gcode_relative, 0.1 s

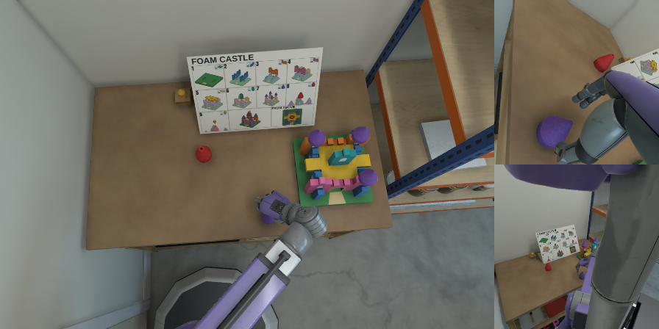R 329 -411 899, 1 -1 -100, 86 51 0, 63, tips 15 9 122, 23 87 123, 6 87 123, -8 31 78, -18 32 70. Base. Camera 212 -282 2004, 25 -12 -96, -44 -90 0

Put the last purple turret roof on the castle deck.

G91 G1 X0.0 Y0.0 Z0.0 A0.0 B0.0 C0.0 S62.9
